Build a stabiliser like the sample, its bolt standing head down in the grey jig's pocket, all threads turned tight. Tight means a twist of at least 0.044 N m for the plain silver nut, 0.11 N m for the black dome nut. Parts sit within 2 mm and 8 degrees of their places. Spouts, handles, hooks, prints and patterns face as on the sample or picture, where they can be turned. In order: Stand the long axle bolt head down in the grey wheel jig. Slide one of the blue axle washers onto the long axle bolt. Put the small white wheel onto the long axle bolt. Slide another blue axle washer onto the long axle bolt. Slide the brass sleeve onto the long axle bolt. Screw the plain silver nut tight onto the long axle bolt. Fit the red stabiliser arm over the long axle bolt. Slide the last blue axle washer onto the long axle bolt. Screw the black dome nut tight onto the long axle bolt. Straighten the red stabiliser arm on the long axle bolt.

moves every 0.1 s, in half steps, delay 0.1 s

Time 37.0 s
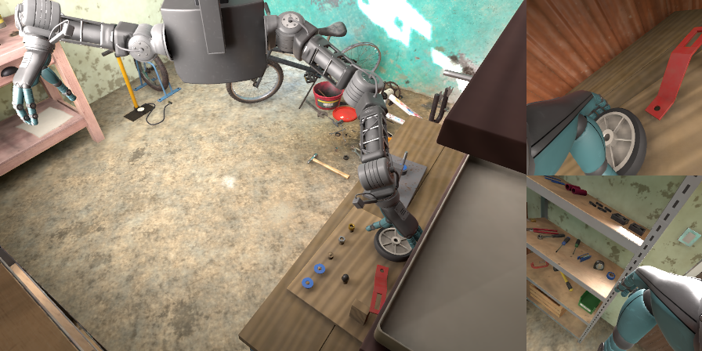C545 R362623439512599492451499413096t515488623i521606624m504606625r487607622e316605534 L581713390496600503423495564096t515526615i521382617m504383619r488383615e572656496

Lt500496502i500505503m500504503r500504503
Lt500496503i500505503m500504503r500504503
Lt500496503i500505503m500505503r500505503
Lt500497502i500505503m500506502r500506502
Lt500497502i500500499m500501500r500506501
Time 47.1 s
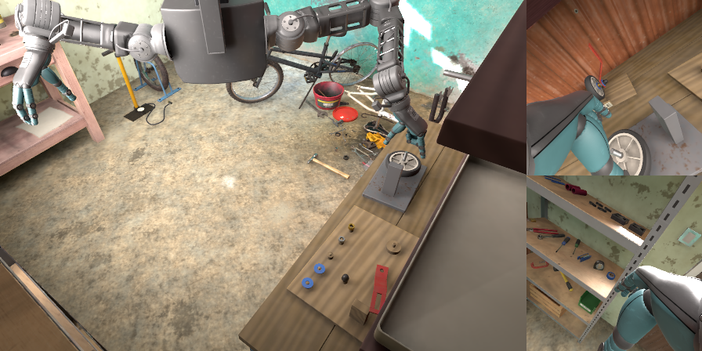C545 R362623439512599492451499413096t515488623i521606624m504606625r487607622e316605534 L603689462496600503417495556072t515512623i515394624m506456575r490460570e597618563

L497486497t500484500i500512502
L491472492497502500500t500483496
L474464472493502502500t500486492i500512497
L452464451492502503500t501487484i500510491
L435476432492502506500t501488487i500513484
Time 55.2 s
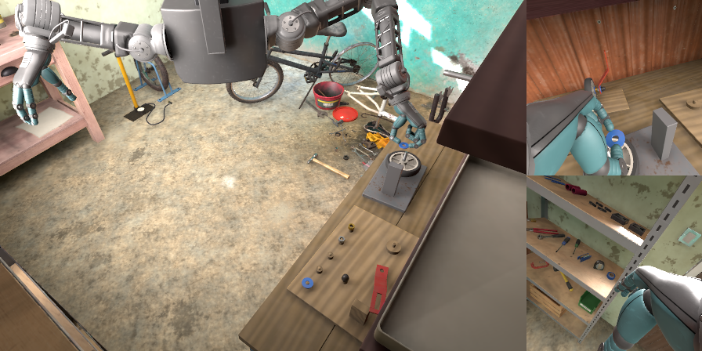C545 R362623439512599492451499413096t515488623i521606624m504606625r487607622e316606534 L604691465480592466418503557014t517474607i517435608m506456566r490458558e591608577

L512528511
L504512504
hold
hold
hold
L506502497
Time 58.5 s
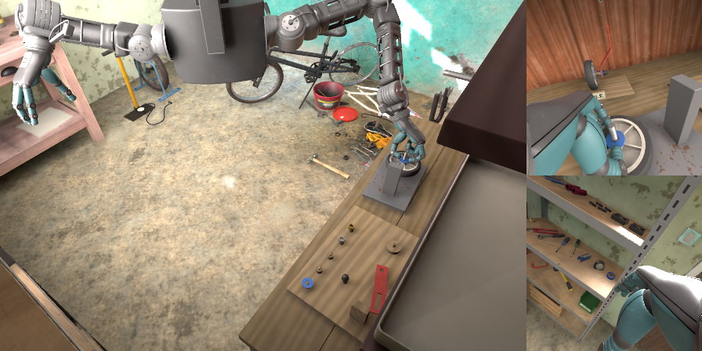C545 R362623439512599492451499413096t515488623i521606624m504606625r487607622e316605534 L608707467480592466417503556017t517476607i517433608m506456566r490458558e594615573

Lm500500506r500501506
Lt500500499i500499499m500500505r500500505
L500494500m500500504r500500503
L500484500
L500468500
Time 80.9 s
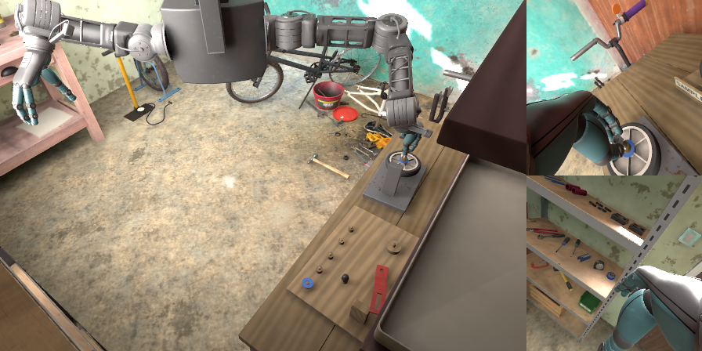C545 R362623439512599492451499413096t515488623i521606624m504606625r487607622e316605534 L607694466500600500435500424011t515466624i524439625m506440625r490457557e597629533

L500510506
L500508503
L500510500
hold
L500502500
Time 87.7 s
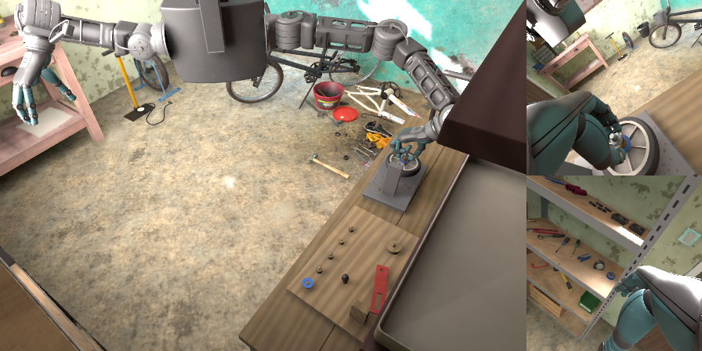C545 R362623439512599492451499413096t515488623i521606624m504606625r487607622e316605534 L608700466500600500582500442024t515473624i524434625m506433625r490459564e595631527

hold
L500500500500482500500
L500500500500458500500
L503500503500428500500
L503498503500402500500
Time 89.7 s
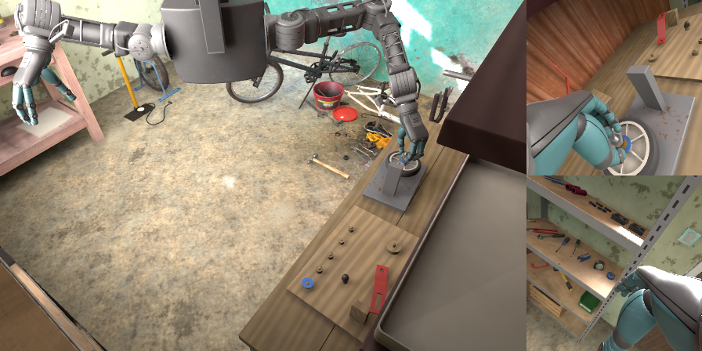C545 R362623439512599492451499413096t515488623i521606624m504606625r487607622e316605534 L608699467500600501456499590024t515473624i524434625m506433625r490460566e594627577

L500500500499416499500
L499498499499408499500
L499500499500396500500
L499500499500386500500
L497500497501386499500
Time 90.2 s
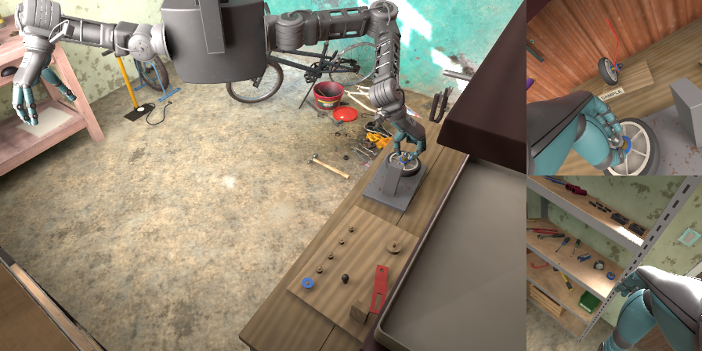C545 R362623439512599492451499413096t515488623i521606624m504606625r487607622e316605534 L607699467499600499404499527024t515473624i524434625m506433625r490460566e597630564

L497500497503400500500
L499500499503424500500
L499500501503452500500
hold
L500502500500494500500
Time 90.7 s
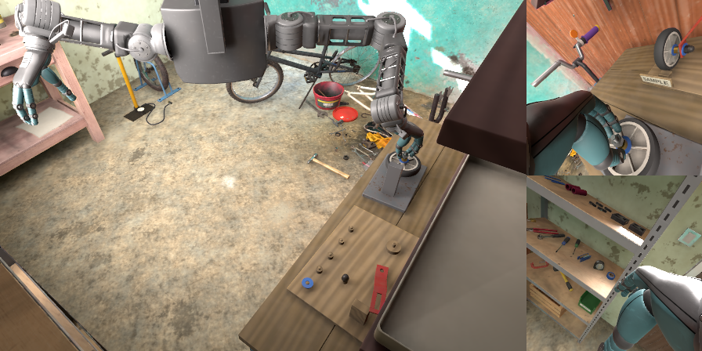C545 R362623439512599492451499413096t515488623i521606624m504606625r487607622e316605534 L607699467500600500409500459024t515473624i524434625m506433625r490460566e598631544

hold
hold
Lt500490500i500510500m500510500
Lt501497500i499501500m500501500
Li499502500m500502500
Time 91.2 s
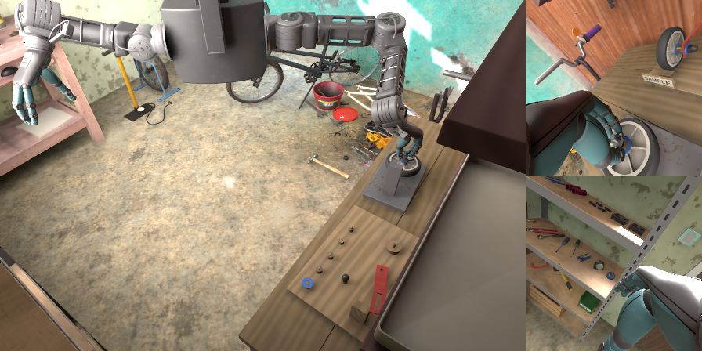C545 R362623439512599492451499413096t515488623i521606624m504606625r487607622e316605534 L607699467500600500409500458016t515469624i524438626m506438625r490460566e598631543

Lt500501500i499500500m500504500
Lt500501500i500499500m500504500
Lt500501500i500499500m500505500
Lt500498500i500502500m500500499
Lt501493499i500505499m500502499r500500499
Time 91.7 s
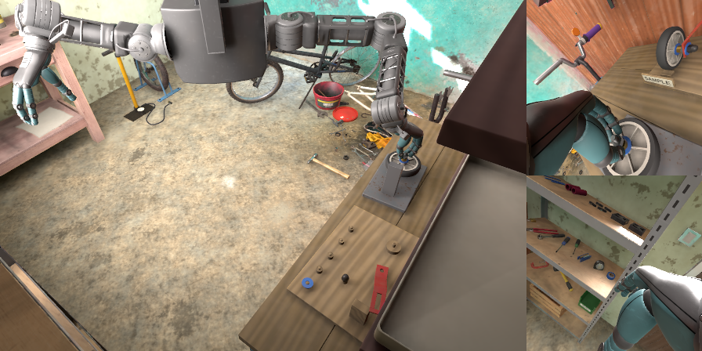C545 R362623439512599492451499413096t515488623i521606624m504606625r487607622e316605534 L607699467500600500409500458016t515470624i523437625m506441625r490460566e598631543

Lt501489497i499506498m500503498r500500497
Lt500493498i500504499m500503499
L500500500500510500500i499504499r500500497
L500498500500528500500i499505499m500503499r500500497
L501498501500552500500
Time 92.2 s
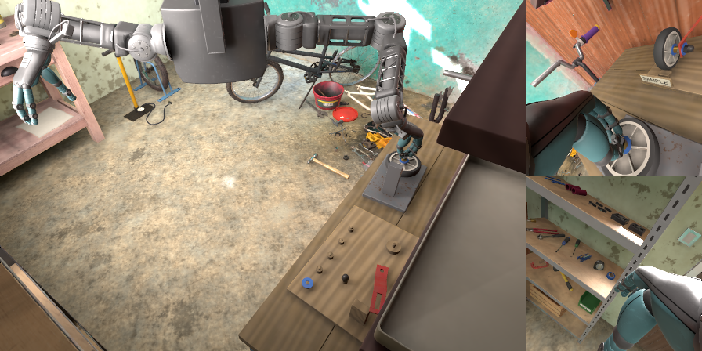C545 R362623439512599492451499413096t515488623i521606624m504606625r487607622e316605534 L607699467500600500407500463011t515466624i524439625m506441624r490460562e598631544

L501500501500582500500t501494498r500500497
L501500501500604500500e496494596
L501500501500614500500t501493498r500499497
L501498501499614501500t501492498i500505498m500503499e484492601
L501498501500608503500t501490497i499506498r500499498
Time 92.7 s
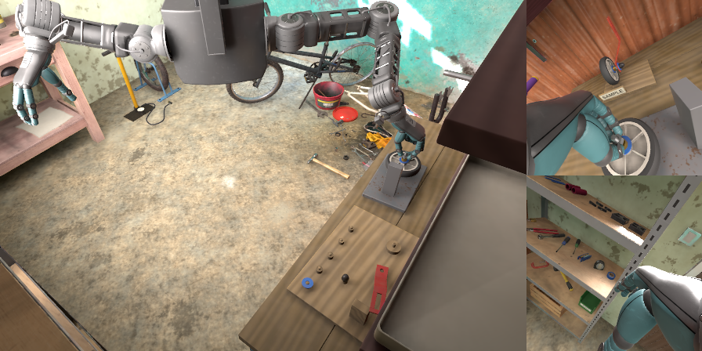C545 R362623439512599492451499413096t515488623i521606624m504606625r487607622e316606534 L608699467500600501411500545011t515466624i523439625m506442624r490459558e598630563

L500500500499600501500r500499498e484476554
L500500500499586501500m499504499
L501500499499570501500r500499499
L501500499499562501500
L503500500499562501500
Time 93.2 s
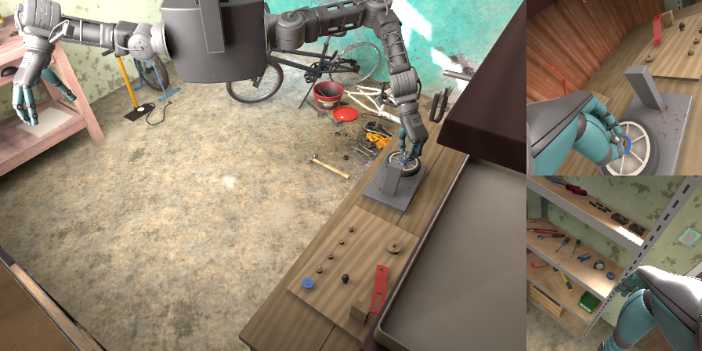C545 R362623439512599492451499413096t515488623i521606624m504606625r487607622e316605534 L608699467500600501470499595010t515466624i523439625m506443625r490458556e594625576

L503500500500562500500
L501500499500562500500
L499498499499564501500
L499498499499570501500
L499498499500582500500
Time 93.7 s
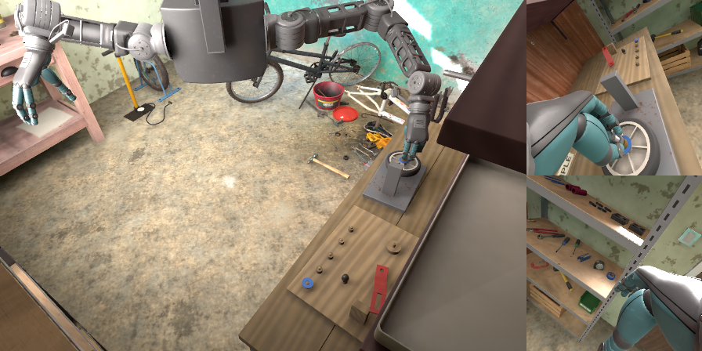C545 R362623439512599492451499413096t515488623i521606624m504606625r487607622e316605534 L608699467500600500526500597010t515466624i523439625m506443625r490457556e595626573

L500500497500594500500
L500500497500604500500t500491497
L500500497499612499500
L500500497500618500500
L500500497500618500500
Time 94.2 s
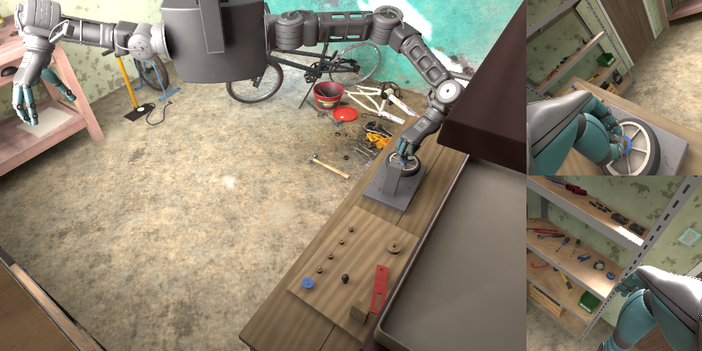C545 R362623439512599492451499413096t515488623i521606624m504606625r487607622e316605534 L608700466500600500593500538010t515466624i523439625m506443625r490457556e599630554

L499500499500616500500
L499500499500608500500
L499500499501586499500
L501500499501558499500
L503500500501530499500
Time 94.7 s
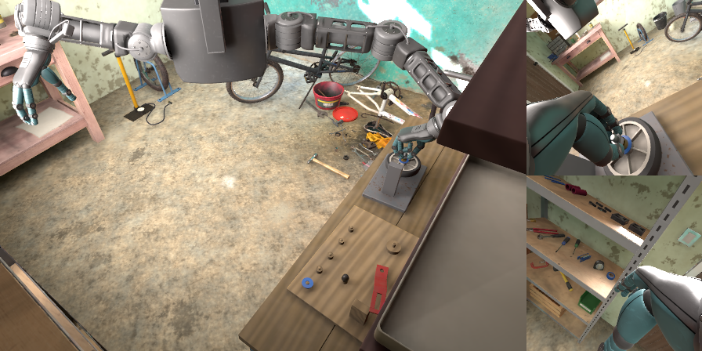C545 R362623439512599492451499413096t515488623i521606624m504606625r487607622e316605534 L608700466499600499586500449010t515466623i523439625m506443625r490457556e596633530

hold
hold
L500500500500500497500t500494499i500505499m500502499
Lt500498500i500502500m500501500
Lt500501500i500499500m500499500
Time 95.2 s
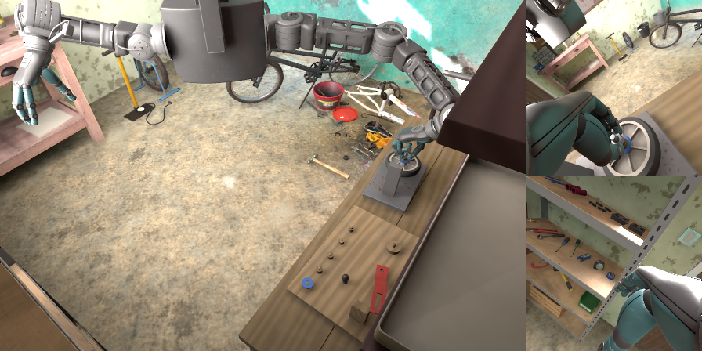C545 R362623439512599492451499413096t515488623i521606624m504606625r487607622e316605534 L608700466500600500581500442010t515466624i524439625m506443625r490457556e595633527

Lt500503500i499496500m500497500
Lt500504500i499495500m500495500
hold
Li500499500m500495500r500501502
Lt500501500i501500500m500496500r500501505
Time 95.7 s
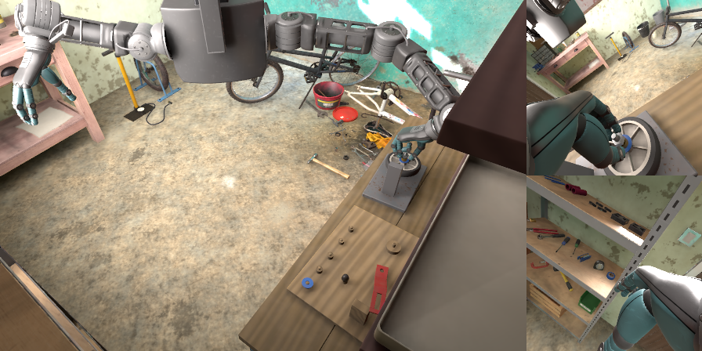C545 R362623439512599492451499413096t515488623i521606624m504606625r487607622e316605534 L608700466500600500581500442020t515471624i523434626m506438625r490457556e595633528

Lt500502500r500502507
Lr500502506
L500500500500496500500m501499500r500501505
L501500501500480500500
L501500501500460500500r500500502
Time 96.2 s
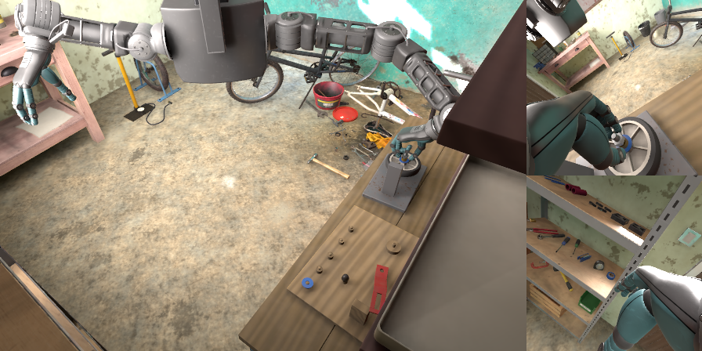C545 R362623439512599492451499413096t515488623i521606624m504606625r487607622e316605534 L608700466500600500583500444023t515472624i524434626m506434625r490460564e596633528

L501500501500430500500
L501500501500404500500
L501500504500388500500
L500498503500384500500e508488607
Re501500501 L500498503499382501500e502494616
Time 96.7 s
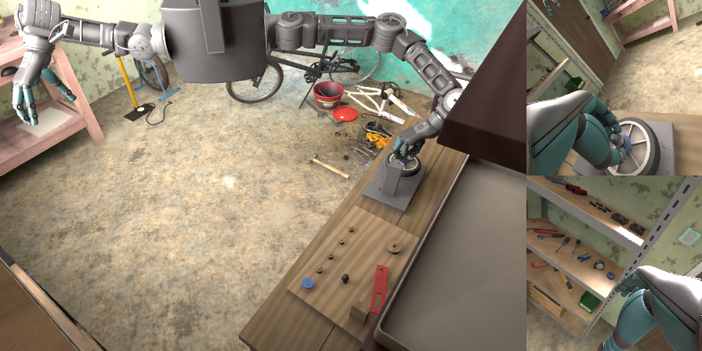C545 R362623439512599492451499413096t515488623i521606624m504606625r487607622e316605534 L608700466501600501598499519024t515472624i524434626m507434625r490460566e598632542

L499498501499384501500
L499500501499392501500
L499500501500400500500
L499498501499412499500
L497500500499426499500e488482544
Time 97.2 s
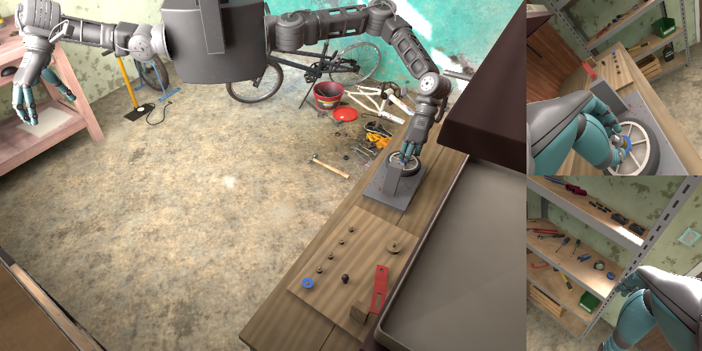C545 R362623439512599492451499413096t515488623i521606624m504606625r487607622e316605534 L608699467500600501538499593024t515472624i524434626m507434625r490460566e597629568

L497500500500434500500
L499500499499438501500
L499500501500438500500
L499500501500438500500e497496509
L500500500500438500500
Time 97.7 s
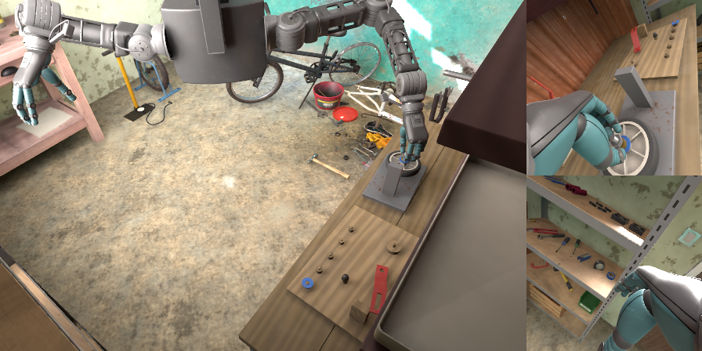C545 R362623439512599492451499413096t515488623i521606624m504606625r487607622e316605534 L608699467500600501480499598024t515472624i524434626m507434625r490460566e594623575

L501500499499436499500
L501500499499426499500
L500500500500416500500e511520466
L499500499500406500500
L499500499500394500500
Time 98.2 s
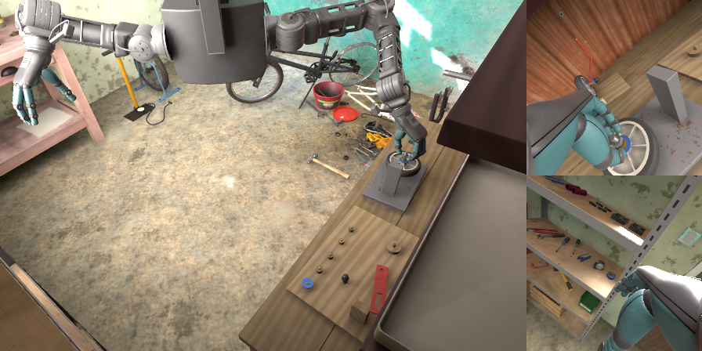C545 R362623439512599492451499413096t515488623i521606624m504606625r487607622e316605534 L608700467499600500423499564024t515472624i524434626m507434625r490460566e596625572

L499498499501386499500
L499500499501386499500
L499500499501398499500
L497502500503422500500
L497502500501450501500
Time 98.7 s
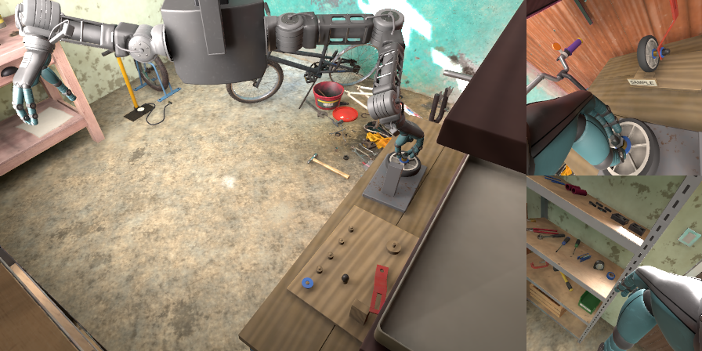C545 R362623439512599492451499413096t515488623i521606624m504606625r487607622e316605534 L607699467500600499404500473024t515472624i524434626m507434625r490460566e599631549

L500502500501476501500
L500500500
hold
hold
Lt500491500i500506499m500509500
hold
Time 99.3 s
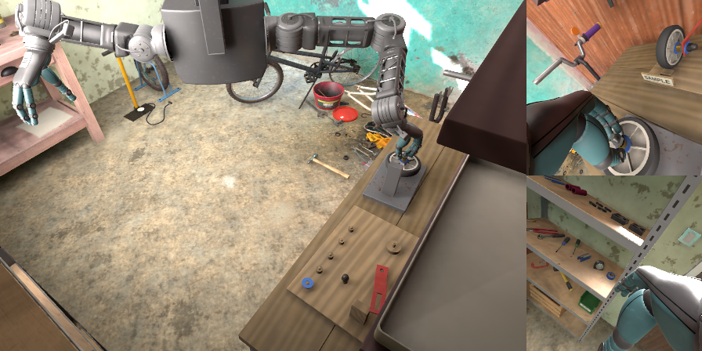C545 R362623439512599492451499413096t515488623i521606624m504606625r487607622e316605534 L607700467500600500409500458024t515472624i524434626m507434625r490460566e598633543

Lt500496500i500505500m500505500
Li499500500
Lt500496498i499502499m499501499
Lt501491497i499503498m499504498r500500497
L500500500500508500500t501489497i500505499m499505498
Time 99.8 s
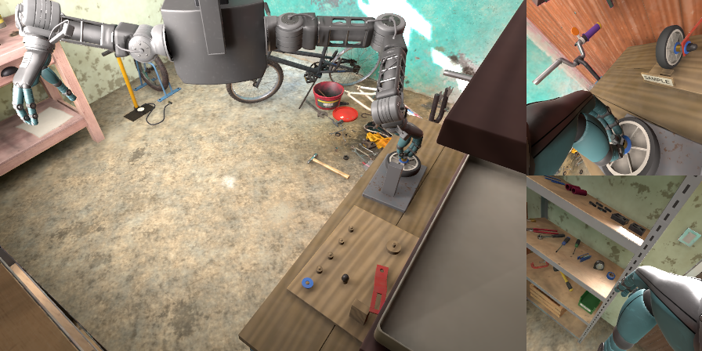C545 R362623439512599492451499413096t515488623i521606624m504606625r487607622e316605534 L607700467500600500409500458012t515466624i523438625m506440625r490460566e598633543

L500500500500524500500t501491497r500500497
L501500501500548500500t501492498i499506499r500500497
L501500501500580500500t501492498i499507498
L501500501500604500500r500500497
L503500503499614501500t501491497r500499497e491478605
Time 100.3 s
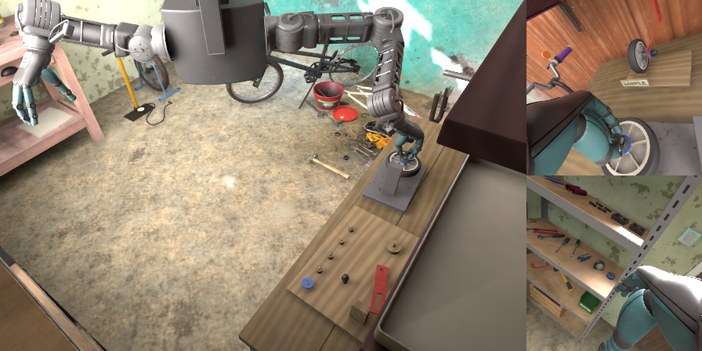C545 R362623439512599492451499413096t515488623i521606624m504606625r487607622e316605534 L607700467500600501400500502010t515465624i524439625m506442624r490460561e599631552

L501500501499614501500
L500500500499608501500
L500500500499602501500r500499498
L501500499499586501500e489466529
L503500500499568501500
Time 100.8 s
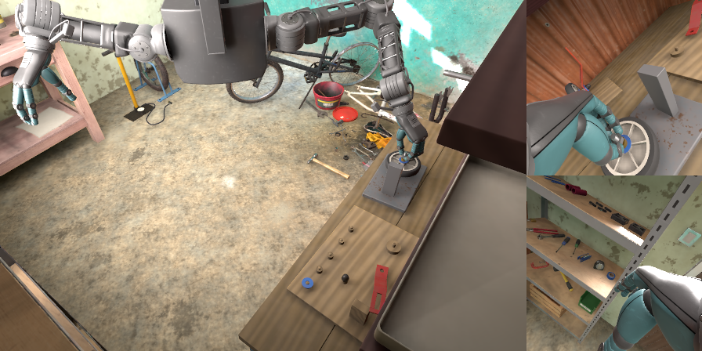C545 R362623439512599492451499413096t515488623i521606624m504606625r487607622e316605534 L608699467500600501447499585010t515465624i524439625m506442624r490458557e595625573

L501502499499560501500t500491498i498507498r500499499
L500500500499558501500
L500500500500558500500
L500500500500560500500e504524496
L501500499499560501500
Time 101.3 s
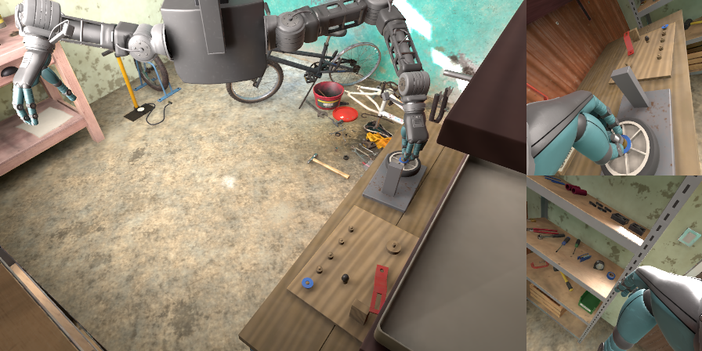C545 R362623439512599492451499413096t515488623i521606624m504606625r487607622e316605534 L608699467500600501499499600010t514465624i523439625m506442624r490457556e595621574

L499500499499562501500
L499500499500574500500
L500500497500588500500
L500500497500600500500
L500500497497610500500
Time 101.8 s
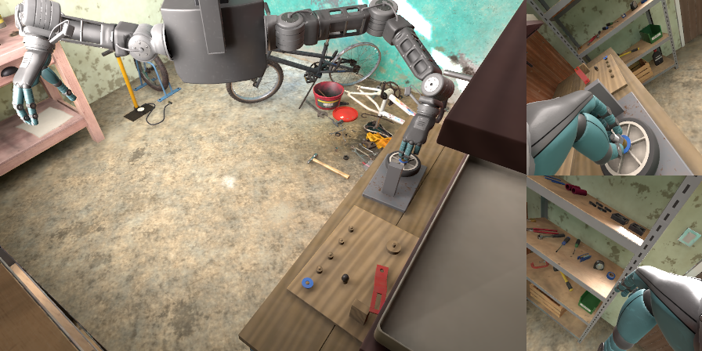C545 R362623439512599492451499413096t515488623i521606624m504606625r487607622e316605534 L608700467500600501562499579010t514465624i523439625m506442624r490457556e597628566

L500500497497616500500
L500500497500618500500
L499502496501616499500
L497502497501614499500e487508404
L499502499501598499500
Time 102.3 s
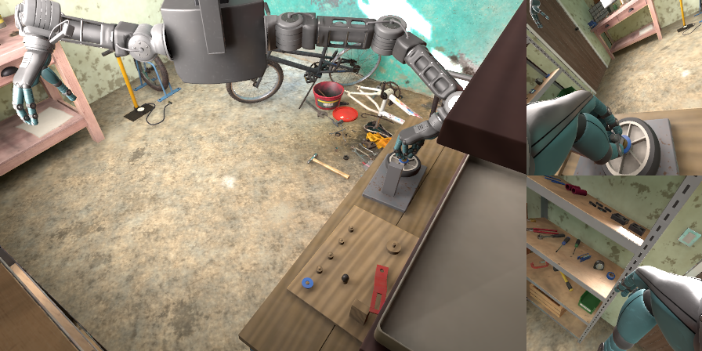C545 R362623439512599492451499413096t515488623i521606624m504606625r487607622e316605534 L608700466500600499599500485010t514465624i523439625m506442625r490457556e598633539

L500500500501572499500
L500502500501544499500
Lt501490497m501502500
hold
hold
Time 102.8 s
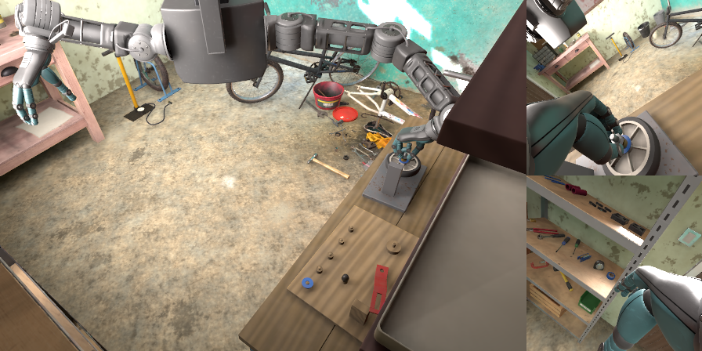C545 R362623439512599492451499413096t515488623i521606624m504606625r487607622e316605534 L608700466499600500582500442010t514465624i523439625m506442625r490457556e595633527

hold
hold
hold
L501502501
hold
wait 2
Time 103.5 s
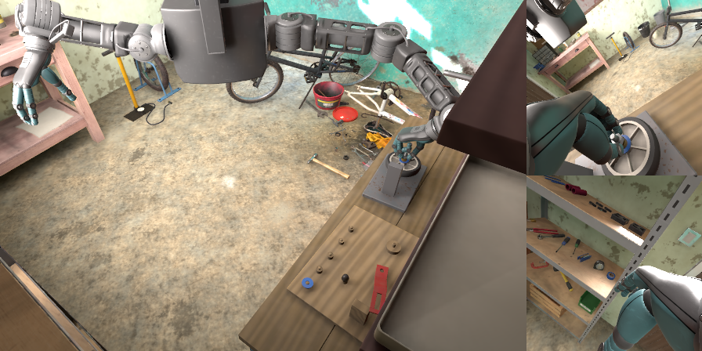C545 R362623439512599492451499413096t515488623i521606624m504606625r487607622e316605534 L608700466500600500582500442010t514465624i523439625m507442625r490457556e595633528

Lt501492498i499506498
Lt500497499i500503499m500501499
Lt500501500i500499500m500499500
Lt500503500i500497500m500497500
Lt500505500i499495500m500495500
Lt500506500i500494500m500492500r500501504
Lt501505500i500498500m500494500r500501505
Lr500501505
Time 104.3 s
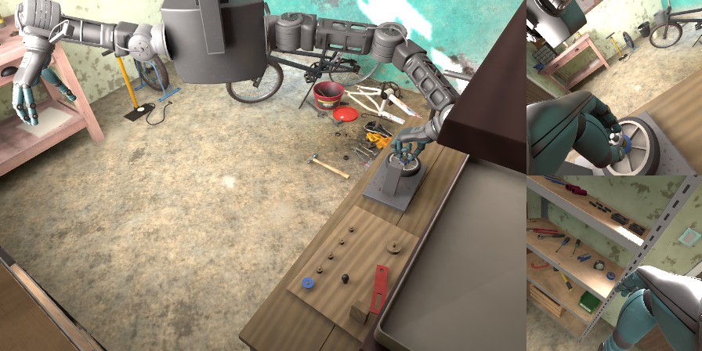C545 R362623439512599492451499413096t515488623i521606624m504606625r487607622e316605534 L608700466500600500582500443022t514471624i523433625m507435625r490458558e595633528

Lr500501505
L500500500500486500500r500501505
L500500500500466500500
L500500503500434500500
L500500503500406500500r500500501
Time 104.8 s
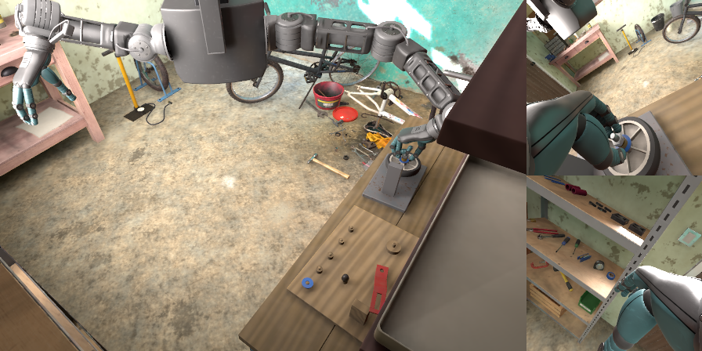C545 R362623439512599492451499413096t515488623i521606624m504606625r487607622e316605534 L608700466500600500591500457024t515473624i523434625m507433625r490459565e596633529

L503500503500390500500
L501498501500384500500
L500498503500382500500e502486613
L500498503500382500500
Re500498500 L499500501499390501500e489490603
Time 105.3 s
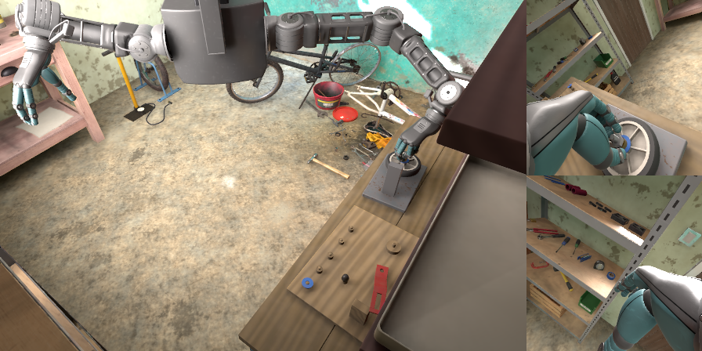C545 R362623439512599492451499413096t515488623i521606624m504606625r487607622e316605534 L608700467501600501583499555025t515473624i523434625m507433625r490459566e599631553

L499498501497400500500
L497500500497410500500
L499502501500424500500
L499500501500436500500
L499500501500440500500e493462513
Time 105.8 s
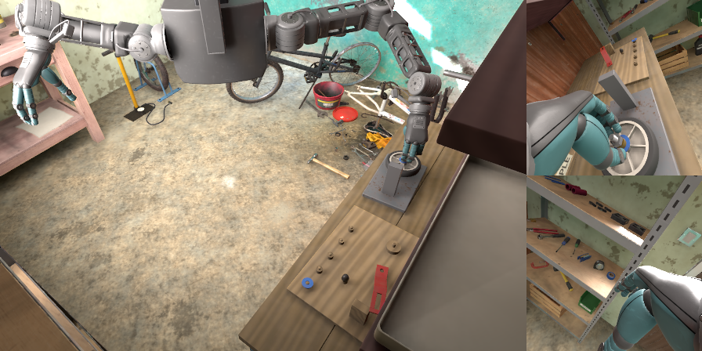C545 R362623439512599492451499413096t515488623i521606624m504606625r487607622e316605534 L608700467500600501516499599025t515473624i523434625m507433625r490459566e596626572

L499500501500440500500
L499500499500442500500
L499498499500442500500
L500500500500442500500
L500500500499438499500
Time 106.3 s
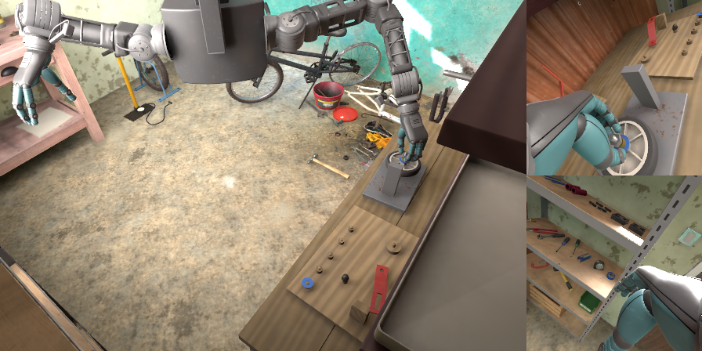C545 R362623439512599492451499413096t515488623i521606624m504606625r487607622e316605534 L608700467500600501464499593025t515473624i523434625m507433625r490459566e594619574

L501500499499426499500e508522483
L501498499500414500500
L499498499500402500500
L499500499500392500500
L499500499501386499500
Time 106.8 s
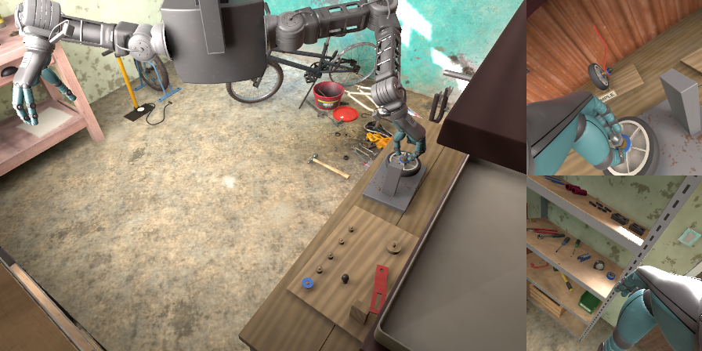C545 R362623439512599492451499413096t515488623i521606624m504606625r487607622e316605534 L607700467499600500410499543025t515473624i523434625m507433625r490459566e597624567

L499500499501386499500
L497500497501404499500
L497502500503430500500
L499502501501458501500
hold
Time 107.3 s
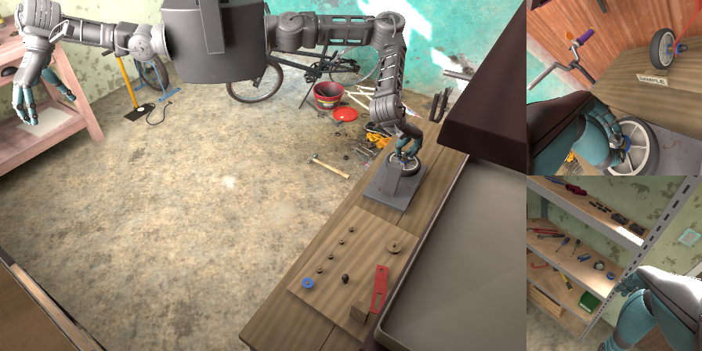C545 R362623439512599492451499413096t515488623i521606624m504606625r487607622e316605534 L607700467500600500408500462025t515473624i523434625m507433625r490459566e599632545

L500500500
hold
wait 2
Lt500493500i500505500m500507500
Lt500490500m500510500
Lt500496500i500505500m500505500
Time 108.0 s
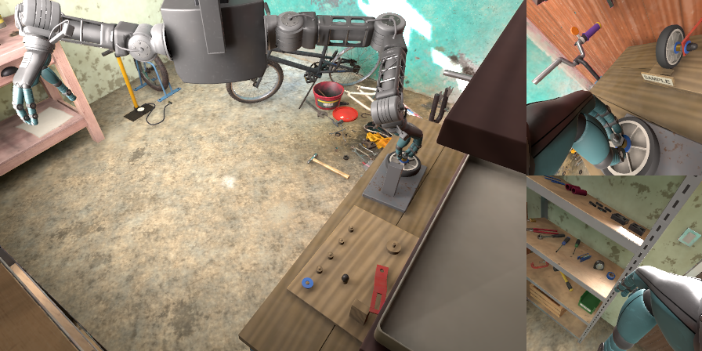C545 R362623439512599492451499413096t515488623i521606624m504606625r487607622e316605534 L607700467500600500409500458019t515470624i523436626m507437625r490459566e598632544

Lt500496500i500506500m500505500
Lt500498499i500502499m500501499
Lt501493498i499503499m500503499r500500498
L500502500500504500500t501492497i499503498r500500497
L500500500500520500500t501492498i499505499m499504499
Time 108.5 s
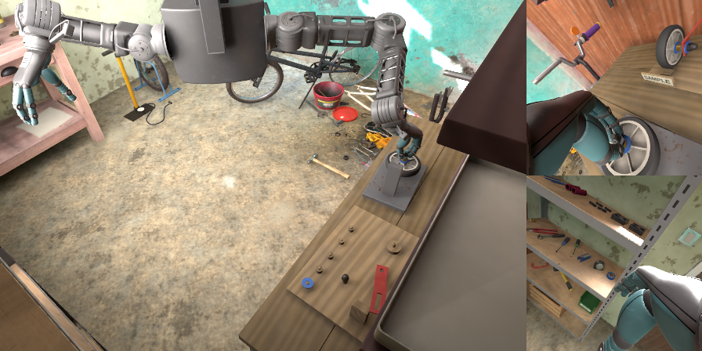C545 R362623439512599492451499413096t515488623i521606624m504606625r487607622e316605534 L607700467500600500409500459011t515466624i524439626m507441625r490459565e598632544

L500500500500544500500r500500497
L501500501500574500500r500500497
L503500503500598500500
L501500501500612500500t500492498r500500497e492468598
L500500500500614500500t500491497i499506498
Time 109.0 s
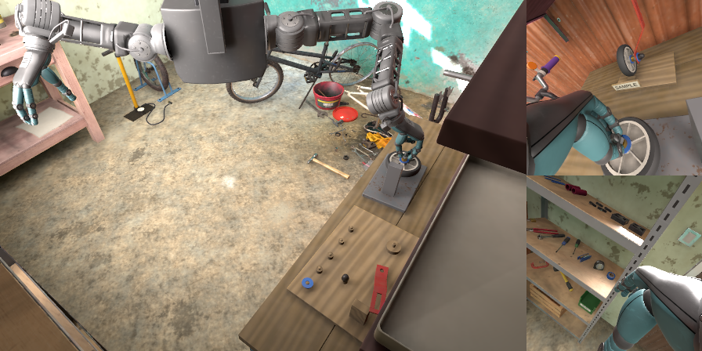C545 R362623439512599492451499413096t515488623i521606624m504606625r487607622e316605534 L608700467500600501402500519010t515466624i523439626m506443625r490459560e599627556

L500500500499608501500t501490497i499507498r500499497
L501502501499602501500t501489496m500503498
L501502499499586501500t501490497r500499498
L501500499499568501500r500499499
L500500500500560503500
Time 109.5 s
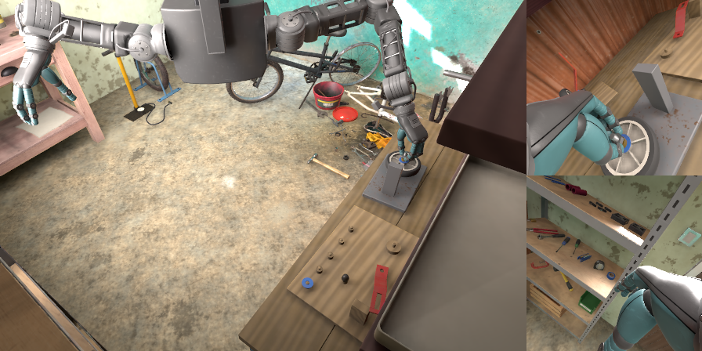C545 R362623439512599492451499413096t515488623i521606624m504606625r487607622e316605534 L608700467500600501454500589009t515465624i524439626m506442625r490458557e595620573

L500502500499556501500
L501502499499556501500
L500500500500556500500e504522496
L500500500500558500500e506540497
L499500499500558500500
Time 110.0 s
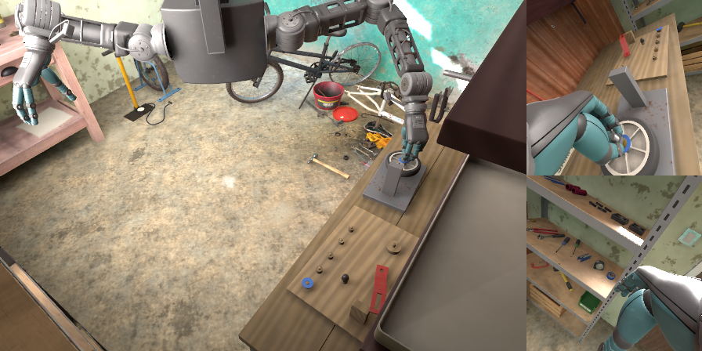C545 R362623439512599492451499413096t515488623i521606624m504606625r487607622e316605534 L608700467500600500503500600009t515465624i524439626m506443625r490458556e595620573

L499500499500562500500
L500500497500574500500
L500500497499586501500
L500500497497600500500
L500500497499610499500
